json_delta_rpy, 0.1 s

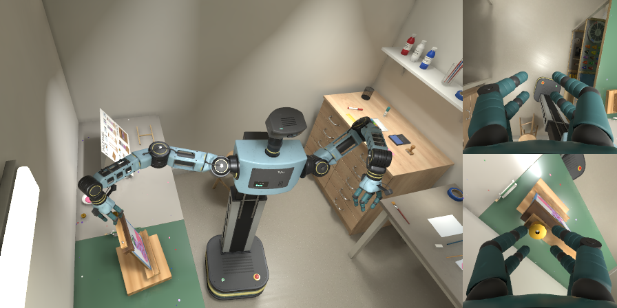R 214 -703 412, -1 21 -98, 48 86 18, 35, tips 18 -26 131, 19 26 131, -19 25 131, -19 -25 131. L 339 335 612, 31 0 -95, 26 -96 9, 36, tips 19 26 131, 19 -26 131, -19 -26 131, -19 26 131. Base. Camera 998 -429 1589, -69 18 -70, 13 98 12

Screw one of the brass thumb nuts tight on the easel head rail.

{"right": {"position": {"x": -0.4, "y": -1.3, "z": 0.0}, "grip": 0.23, "thumb": {"thumb_x": 0.0, "thumb_y": 1.4, "thumb_z": 0.0}, "index": {"index_x": 0.0, "index_y": -1.0, "index_z": 0.0}, "middle": {"middle_x": 0.0, "middle_y": -1.1, "middle_z": 0.0}, "ring": {"ring_x": 0.0, "ring_y": 1.1, "ring_z": 0.0}}}
